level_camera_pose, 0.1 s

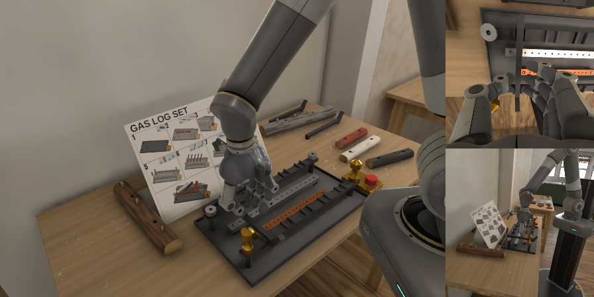R 32 523 561, 7 100 4, 81 -8 59, 20, tips 0 -22 175, 30 20 178, 0 21 178, -30 20 178. Base. Camera 644, -3 54 84, 100 6 0
R508631390507600504581492559020t500500500i500500500m500500500r500500500 B500500500

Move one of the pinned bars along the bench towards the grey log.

Ri500499500 B500500493
